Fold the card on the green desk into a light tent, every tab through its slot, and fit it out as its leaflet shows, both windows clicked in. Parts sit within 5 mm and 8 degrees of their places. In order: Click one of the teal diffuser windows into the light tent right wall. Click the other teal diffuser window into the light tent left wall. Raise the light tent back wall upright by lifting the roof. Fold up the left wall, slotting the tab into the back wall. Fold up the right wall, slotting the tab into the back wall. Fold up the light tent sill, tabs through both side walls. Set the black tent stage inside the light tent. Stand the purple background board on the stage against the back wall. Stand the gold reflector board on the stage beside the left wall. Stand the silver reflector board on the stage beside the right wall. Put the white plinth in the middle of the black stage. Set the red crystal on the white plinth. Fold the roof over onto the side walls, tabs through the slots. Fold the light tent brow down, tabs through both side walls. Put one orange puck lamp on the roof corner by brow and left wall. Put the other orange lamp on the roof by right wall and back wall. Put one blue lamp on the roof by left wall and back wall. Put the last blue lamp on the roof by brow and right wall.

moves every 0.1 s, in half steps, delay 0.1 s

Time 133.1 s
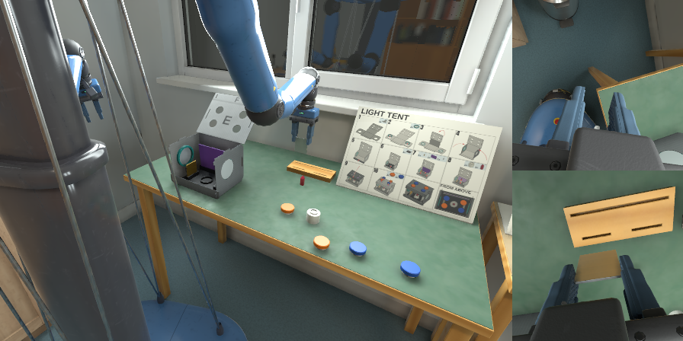C528 R544600494500600500585500448048e505548425 L358578486494595530583488554030e376563401

R500460500e500464500 L500462500e500462500
R500450500e500458500 L499450499e499458504
R500450500e500458500 L499448499e500458506
R500454500e500460500 L500454500e500458503
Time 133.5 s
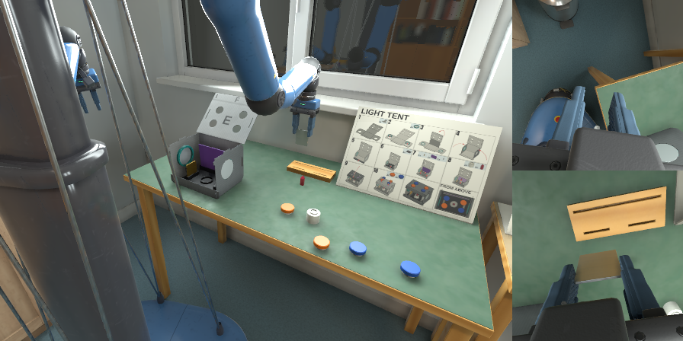C528 R544590494500600500585500448048e506539425 L358567486494595530583488554030e375554402

R500458500e499460499 L500460500e500460500
R500460500e499460499 L500460500e500460500
R500460500e499460499 L500460500e500460500
R500466500e499460499 L500466500e501460496
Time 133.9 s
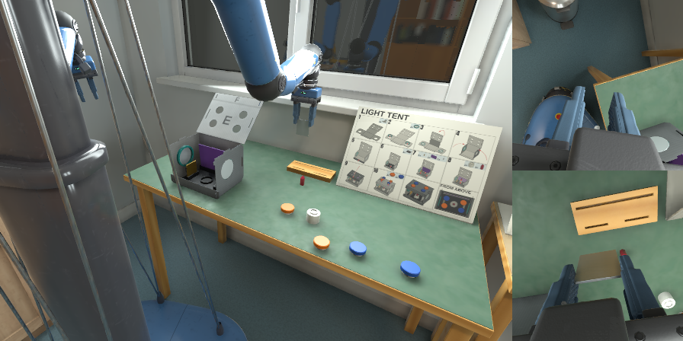C528 R544580494500600500585500448048e506530425 L358558486494595530583488554030e375545403

R500480500e499468499 L501480499e501466490
hold
L500500500
hold
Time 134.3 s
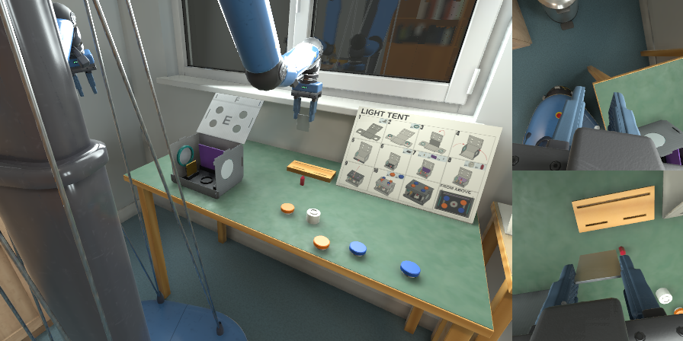C528 R544578494500600500585500448048e505526425 L358556486494595530583488554030e376541401

hold
hold
R487486487504498493500
R471474472510496487500
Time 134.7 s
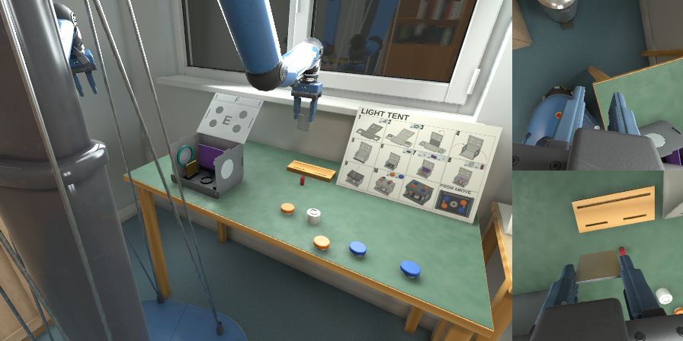C528 R544578494501600500585500448048e506526425 L358556486494595530583488554030e376541401

R451464458513490484500
R434456453514486483500
R419458454514480486500
R408464463510474490500
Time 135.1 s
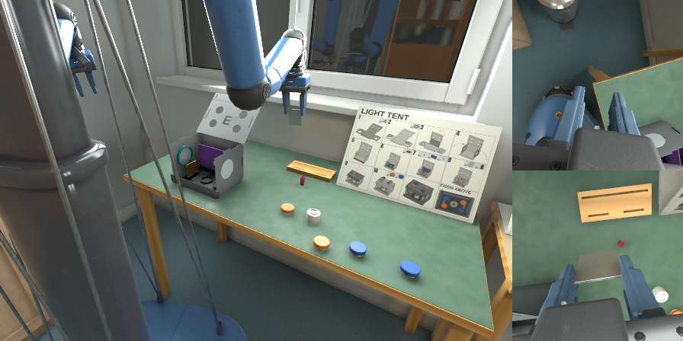C528 R532569485512599511589494455048e495535412 L358556486494595530583488554030e376541402

R402474469506468494500
R399484471503466497500
R399492471500464500500
R401496473499462501500
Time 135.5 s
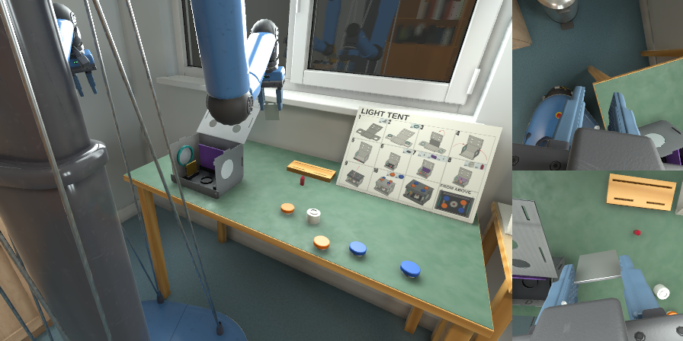C528 R511564479513597519597491477048e486539398 L358556486494595530583488554030e375541401

R405502471496462501500
R408510468493462501500
R413518468492464503500
R418522470490464502500
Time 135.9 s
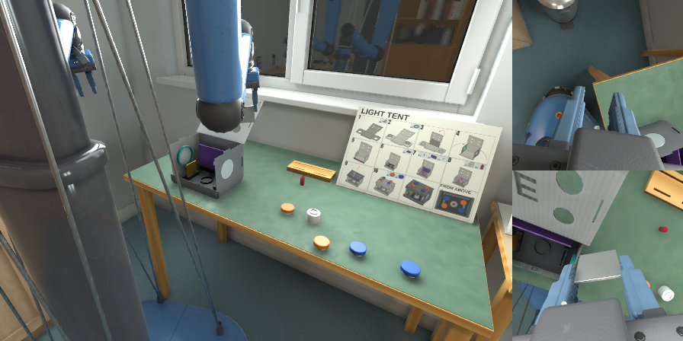C528 R490565472508598518599491506048e482541390 L358556486494595530583488554030e376541402

R422526468487464502500
R426532464486464500500
R430536463484464499500
R435540464484466499500
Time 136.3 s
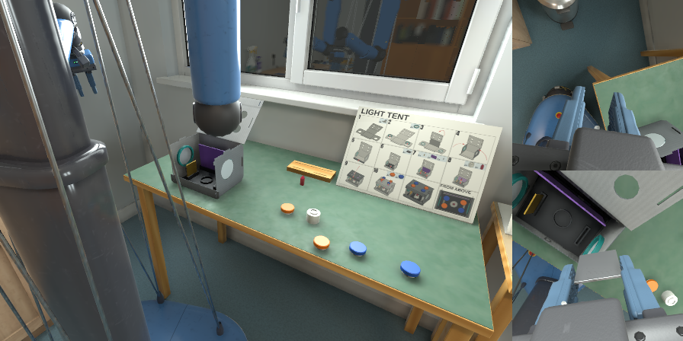C528 R472573464504600509593493536048e481541384 L358556486494595530583488554030e376541402

R440544464483468497500
R446546464482468496500
R450550465482468493500
R452554467482470490500
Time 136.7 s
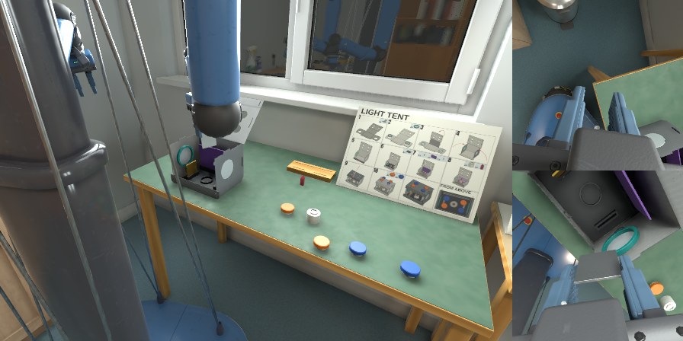C528 R461582457506600498583496556048e480541384 L358556486494595530583488554030e375541401

R457558469480472489500
R461560471480472486500
R466562475481472485500
R470564479483474483500
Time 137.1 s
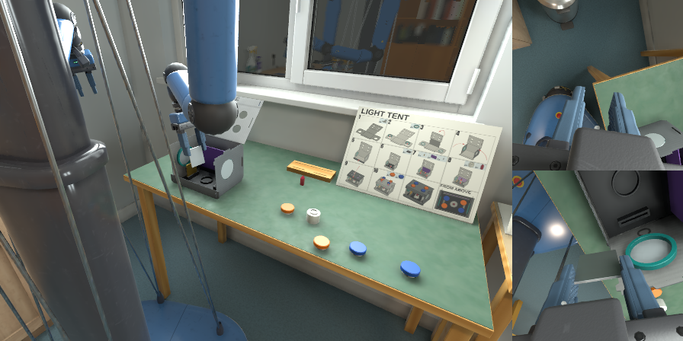C528 R451597450521597485566498575048e477541389 L358556486494595530583488554030e376541402

R477564489481476482500
R487560499484478482500
R516544524490484487500
R543526550494492494500
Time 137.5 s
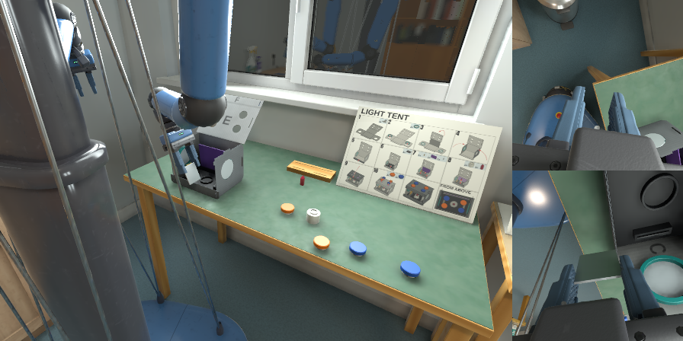C528 R448609449535591478553499585048e472539395 L358556486494595530583488554030e375541401

R559514563499498499500
R560510562
R550506552
R536504538
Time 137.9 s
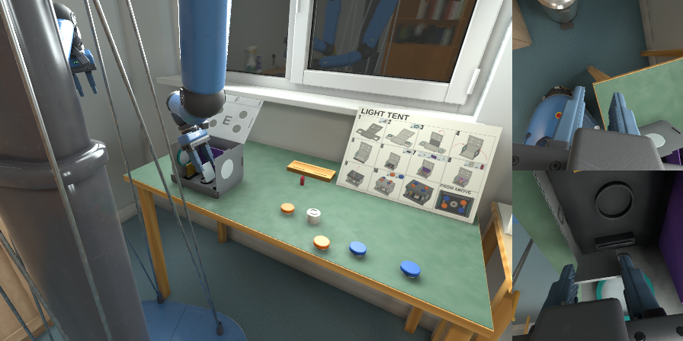C528 R460612462537590477552500585048e470537404 L358556486494595530583488554030e375541401

R517502520
R504498507
hold
R501500499
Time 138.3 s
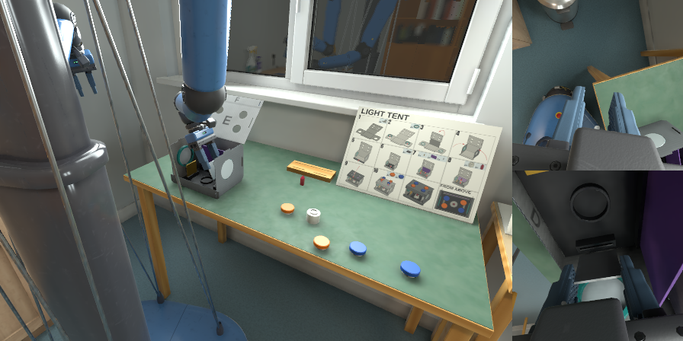C528 R463613466537590478552500586048e470536408 L358556486494595530583488554030e376541401

R503502497
R507510493501500501500
R510520490
R508520491
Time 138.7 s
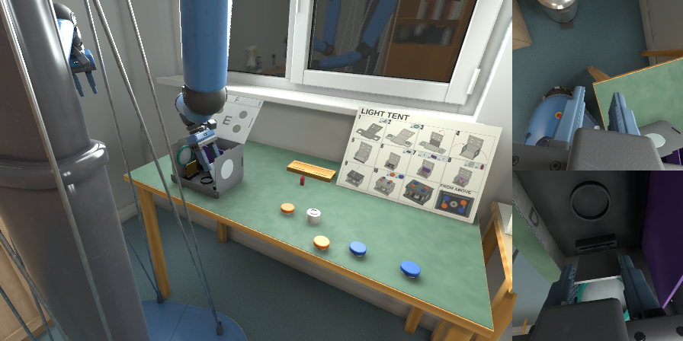C528 R465614465537591478552500586048e471537407 L358556486494595530583488554030e375541401

R504514496503500500500
R501510499
R500510500
R499506501500500503500
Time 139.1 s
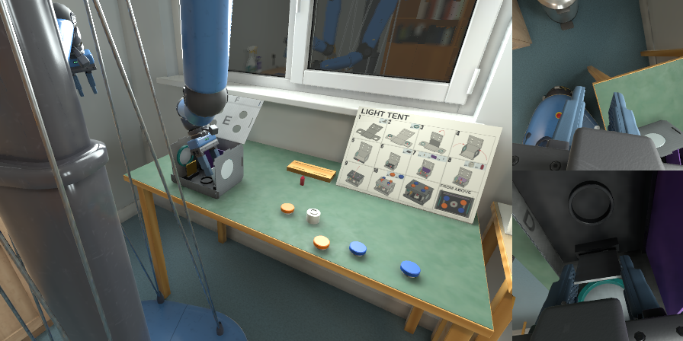C528 R465618464536591480552498586048e471537406 L358555486494595530583488554030e376541402

R497502503501500504500
R500500500507500513500
R506498494513500521500
R511500491517500525500
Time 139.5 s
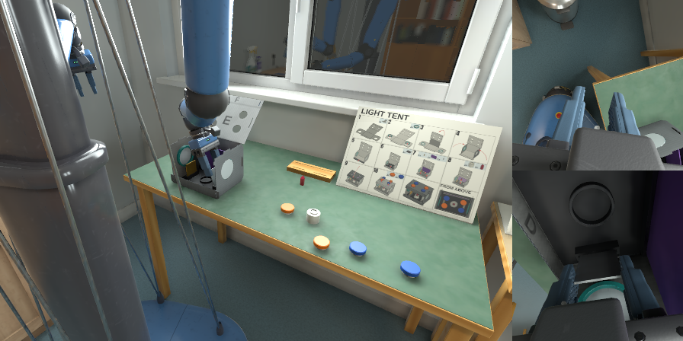C528 R465618464530594483552499585048e473538404 L358556486494595530583488554030e375541401

R513500493516500527500
R508500494513500521500
R506500497509500514500
R503500497504500507500
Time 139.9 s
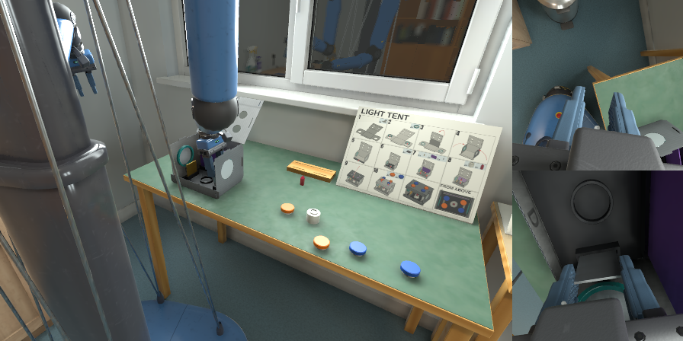C528 R468618462512599494552499585048e479540391 L359555486494595530583488554030e376541401

hold
R500500500
hold
R500500500501500501500
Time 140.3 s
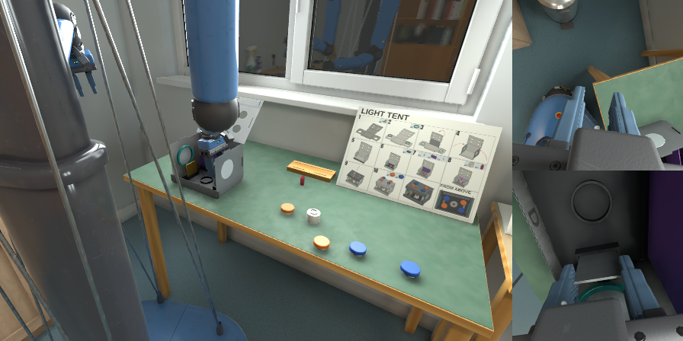C528 R468618463511599495552499585048e479541390 L358556486494595530583488554030e376541402

R503504497504500507500
R506508497507500513500
R507508496509500514500
R507508496507500513517
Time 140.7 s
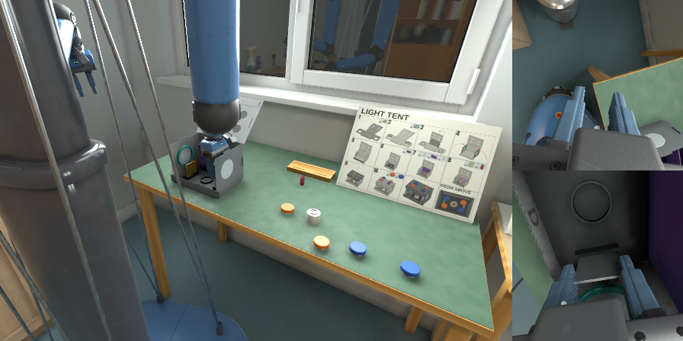C528 R468619462504600498552499585048e480541388 L358556486494595530583488554030e376541402

hold
hold
hold
hold
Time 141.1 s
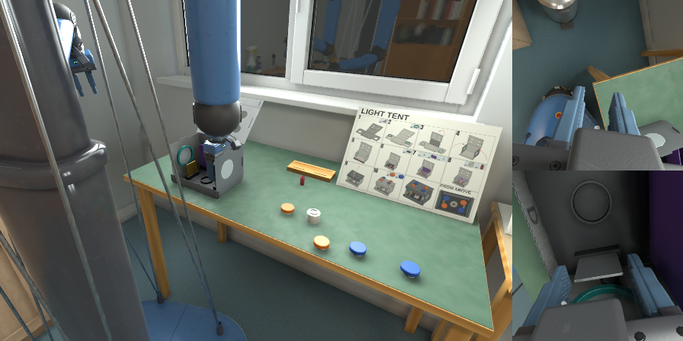C528 R469620462500600501552499585065e480541385 L358555486494595530583488554030e375541401

hold
hold
R499476499
R500450500501500501496
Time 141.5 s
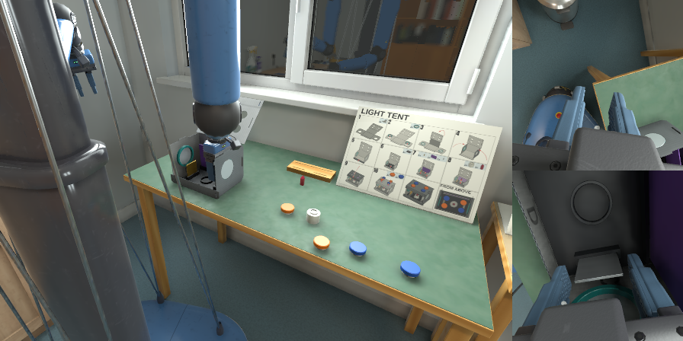C528 R469618462500600501552499585065e481541384 L358556486494595530583488554030e376541402

R506426508504504504500
R510408518504508507500
R524404521504512510500
R541410521506516511500
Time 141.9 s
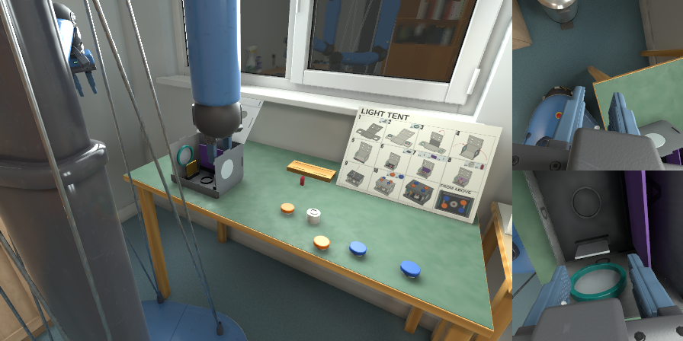C528 R471602464496600504556499583063e481541382 L358555486494595530583488554030e376541402

R567426512504518510500
R588446502501520507500
R599470488500522503500
R602490476499524501500
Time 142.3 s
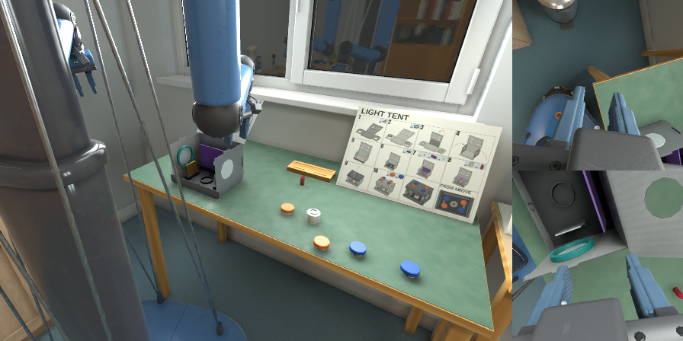C528 R486588466490599508567501574061e481541383 L358556486494595530583488554030e376541402

R601506465499526499500
R600516455499528499500
R594524447496528499500
R588530441494528497500
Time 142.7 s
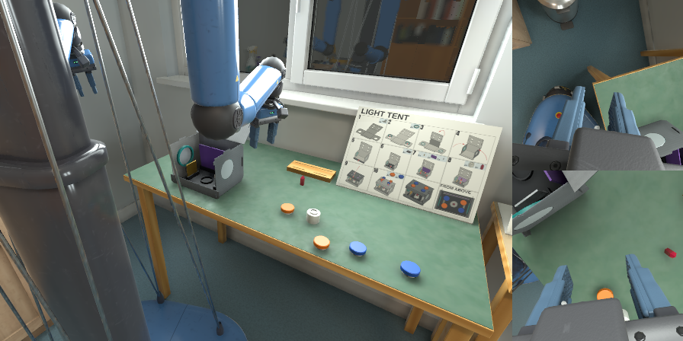C528 R508589457491599509580502560061e481541380 L358556486494595530583488554030e376541401

R581536437496530496500
R577540430494530497500
R571544424494532497500
R566546424493532496500
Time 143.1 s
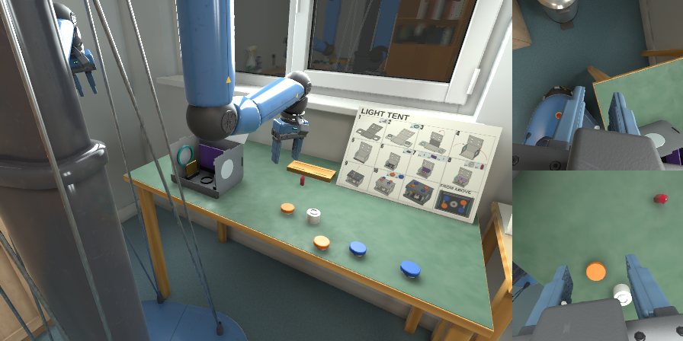C528 R526597443494600507591503541061e479541378 L358556486494595530583488554030e376541402

R559550420493534496500
R554552416493536496500
R549552416493536496500
R543550419494534494500
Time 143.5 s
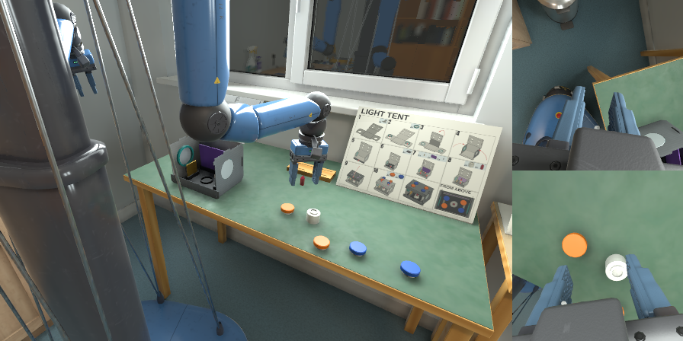C528 R538608426497600504599503516061e476541377 L358556486494595530583488554030e376541402

R532540433494528494500
R521528453494520497500
R511514474496510499500
R504506490499504499500
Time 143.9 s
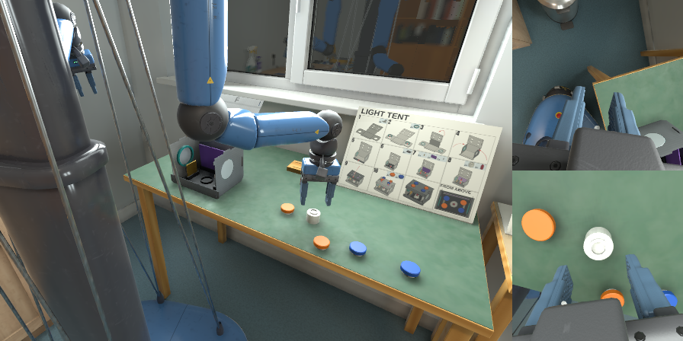C528 R544615413499600501600501497061e474541378 L358555486494595530583488554030e376541402

hold
R500500500
R500502503
R500516508
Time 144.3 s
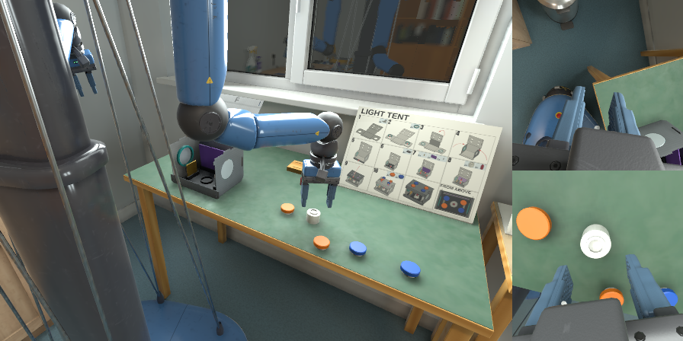C528 R544616413500600500600500496061e474541378 L358556486494595530583488554030e376541402

R502530516
R502536516499498499500
R503534511
R500530506500500500500
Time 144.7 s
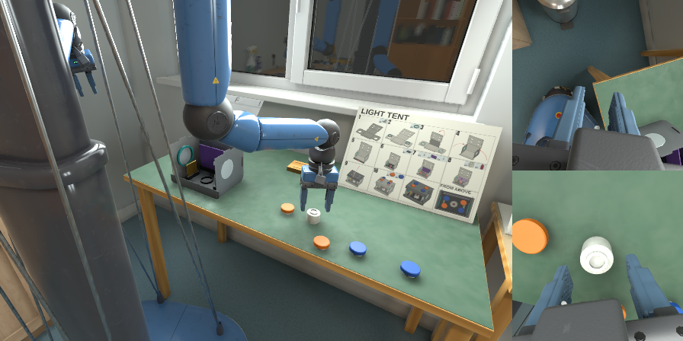C528 R545622416500600500600500497061e477541379 L358555486494595530583488554030e375541401

R500528503
R499526501
R500520500
R500512500
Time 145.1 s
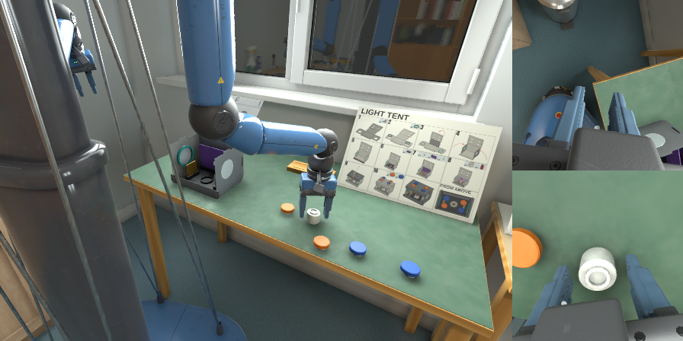C528 R545629416500600500600500497061e479541380 L358555486494595530583488554030e376541402

hold
hold
R500498500500500500460
R500498500500500500460
R500500500500500500460
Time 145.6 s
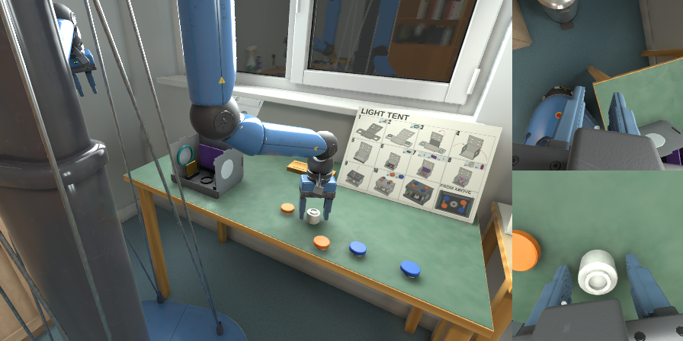C528 R545630416500600500600500497061e480541380 L358556486494595530583488554030e376541402

hold
R500500500500500500460
R500498500500500500490
R500498500500500500490
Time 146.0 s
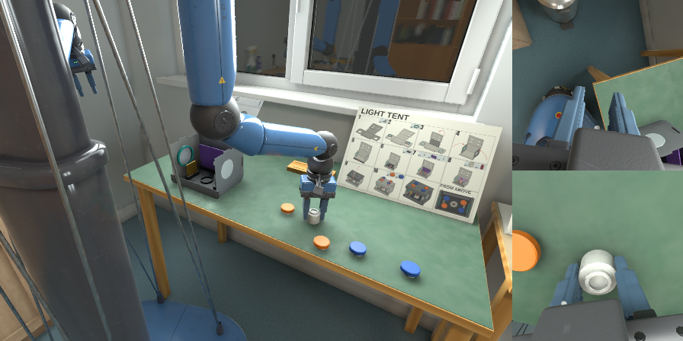C528 R545630416500600500600500497038e480541381 L358556486494595530583488554030e376541402

R500500500500500500490
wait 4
R499476501
R493452504
R468442519
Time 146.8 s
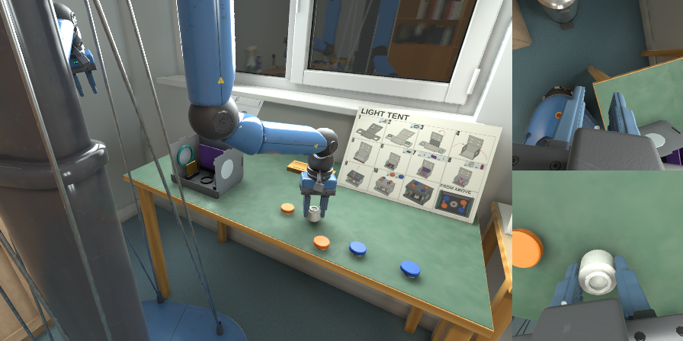C528 R544624417500600500600500497038e478541379 L359555486494595530583488554030e376541402

R442438536
R427438543
R420442545499500501500
R414448539499500504500
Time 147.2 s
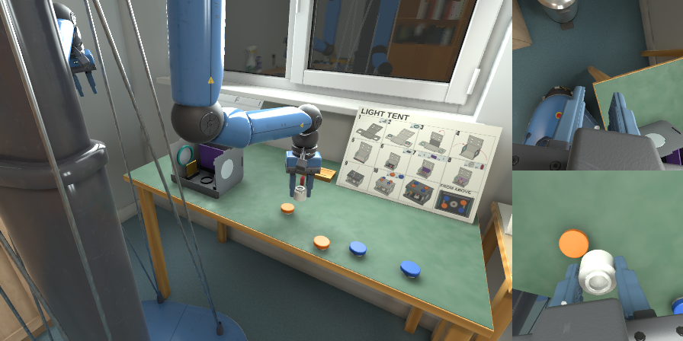C528 R529611426501600499600499497038e472540372 L358556486494595530583488554030e375541401

R408452534499500504500
R403456525497500506500
R398458518496502507500
R397464511496504507500
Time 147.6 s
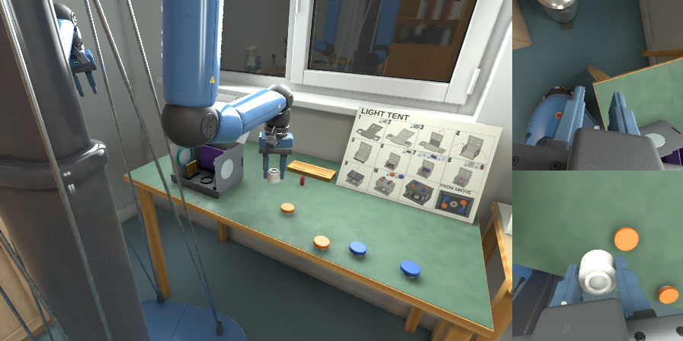C528 R512602431499600497600501497038e471539366 L358556486494595530583488554030e376541402

R393472504496506507500
R391482500493508507500
R391494497490512504500
R393508501492518500500
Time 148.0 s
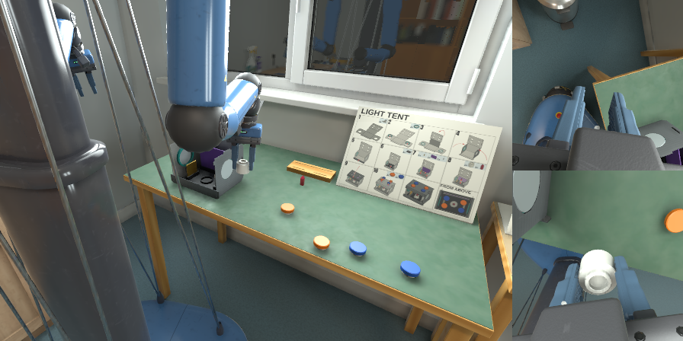C528 R488597432495600492600504491038e476538358 L358556486494595530583488554030e376541402

R394522508493522499500
R401534521497526497500
R407544532501530496500
R411550542504530496500
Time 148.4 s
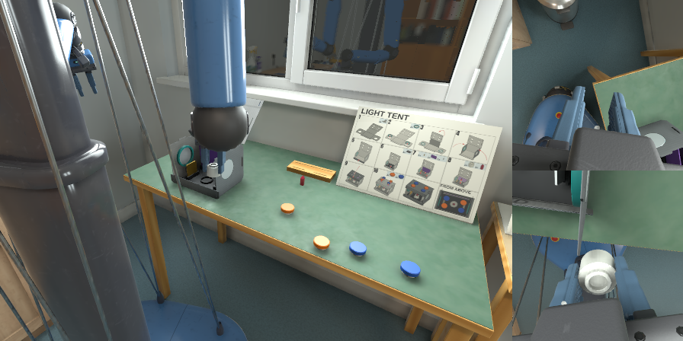C528 R466602435497599490597500474038e484539362 L358555486494595530583488554030e376541402

R414550550508530494500
R420550556513530496500
R431548562513528498500
R470536571508518500500
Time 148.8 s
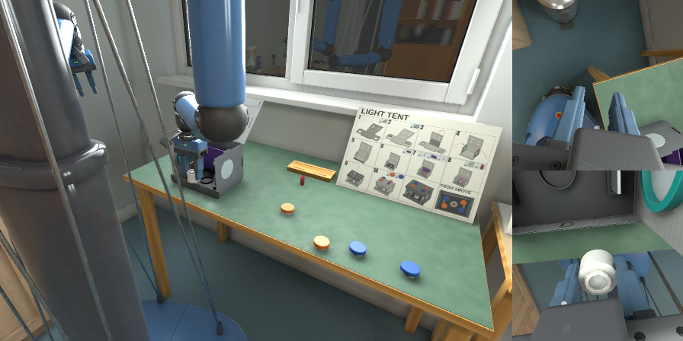C528 R448614446500600496588498453038e484541376 L358556486494595530583488554030e376541402

R509524576504510499500
R533518577
R542514574
R539510560
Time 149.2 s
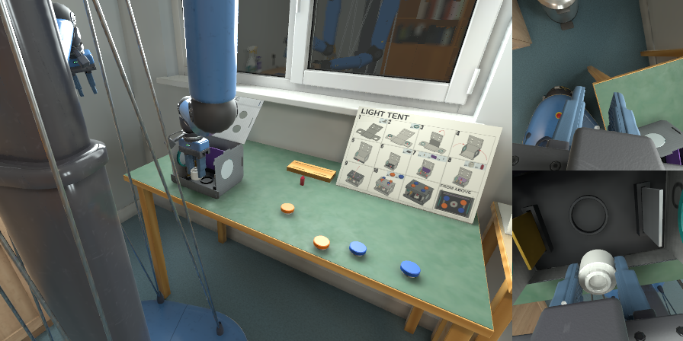C528 R452619464500600499585499447038e477540392 L358556486494595530583488554030e375541401

R529506545
R516502524
R504500507
hold
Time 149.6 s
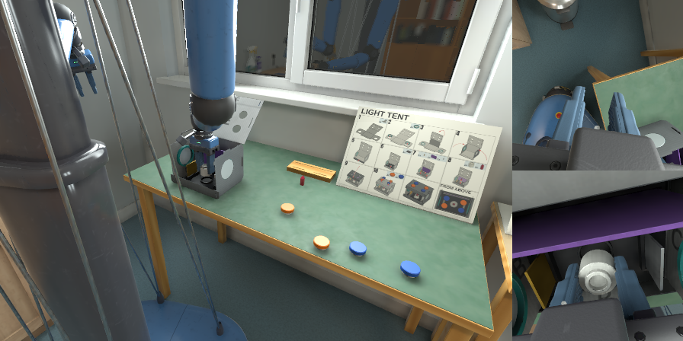C528 R456620471500600499585499447038e477539397 L358556486494595530583488554030e376541401

hold
R500512503501500501500
R499526504
R500528503501500501500
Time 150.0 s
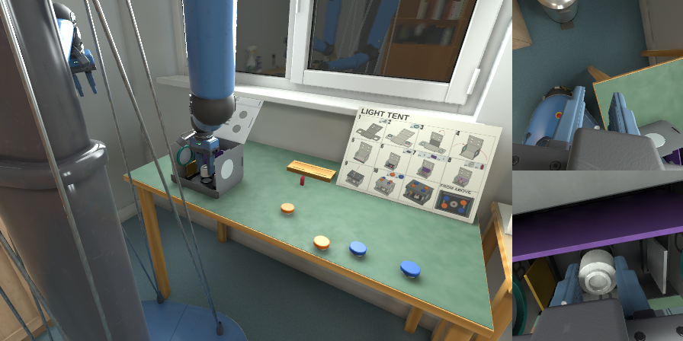C528 R456622471500600500585500447038e476539397 L358555486494595530583488554030e376541401

R501524501
R500518500
R500512500
R500506500
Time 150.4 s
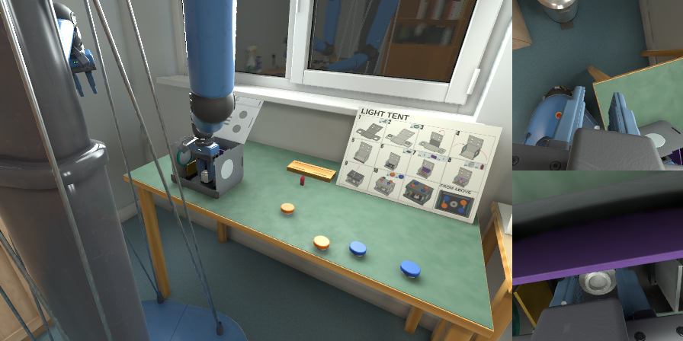C528 R456627471499600500585501447038e476539399 L358556486494595530583488554030e376541402

R500502500
hold
hold
R500500500500500500520
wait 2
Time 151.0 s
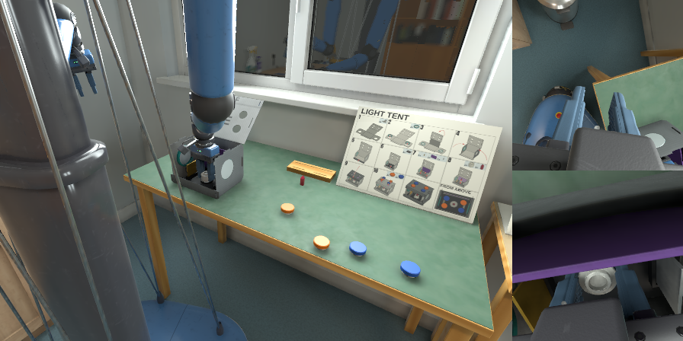C528 R456628471499600500585501447038e476539400 L358556486494595530583488554030e376541402

hold
hold
hold
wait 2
R500476500
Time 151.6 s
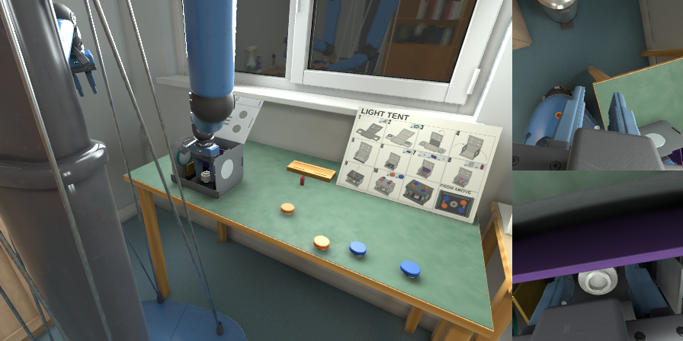C528 R456628471499600500585501447058e476539400 L358556486494595530583488554030e376541402

R501452499500500500482
R514428500
R531412502500498500500
R542406505501496499500
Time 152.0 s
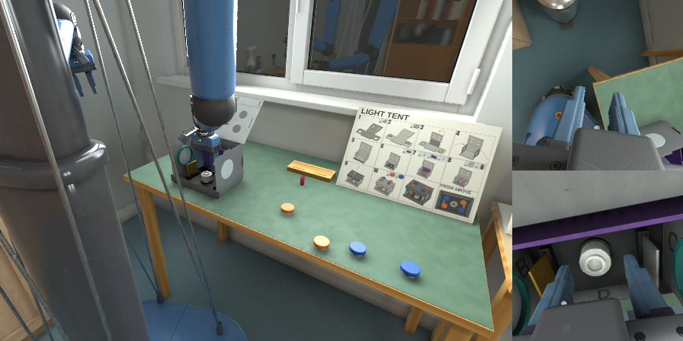C528 R458616472499600501585501448058e477540396 L358556486494595530583488554030e376541402

R551408505
R558410506501498499500
R562414505
R568418502501498499500
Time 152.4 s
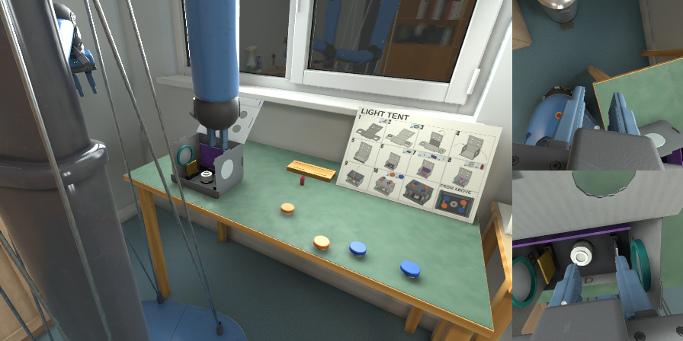C528 R471593473500600503586502450040e480540392 L358556486494595530583488554030e376541402

R578426501501496499500
R589442498500498497500
R598460498501500496500
R602488496503500497500
